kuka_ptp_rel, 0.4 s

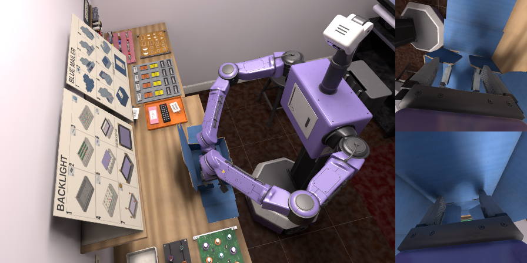R joints 83 17 79 77 -60 -57 -21, 531 82 20, 1 54 -84, -100 2 0, 75. L joints 91 36 86 88 -48 -104 -7, 525 124 90, -11 -10 -99, 99 -3 -11, 93. Torso joints 720. Base. Camera 661 615 1184, -8 -57 -82, -97 23 -6

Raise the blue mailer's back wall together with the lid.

R: PTP_REL {A1 -0.10, A2 -0.03, A3 0.10, A4 -0.12, A5 0.00, A6 -0.09, A7 -0.06}
R: GRIP(74.7)
L: PTP_REL {A1 -0.51, A2 0.95, A3 0.25, A4 1.62, A5 -4.26, A6 2.94, A7 -0.73}
L: GRIP(93.8)
